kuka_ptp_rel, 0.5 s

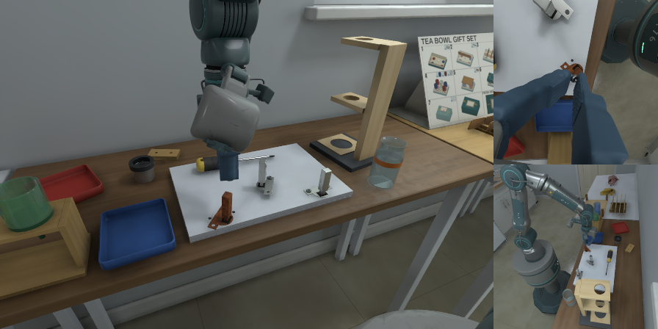R joints -3 14 119 4 53 -72, 447 36 112, -10 5 -99, -95 30 11, 9. Torso joints 55. Base. Camera 88 210 378, 73 -43 -53, -50 -86 1

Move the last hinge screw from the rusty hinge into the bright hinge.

PTP_REL {A1 2.71, A2 -3.58, A3 4.26, A4 -10.10, A5 -1.27, A6 -48.51}
GRIP(8.1)
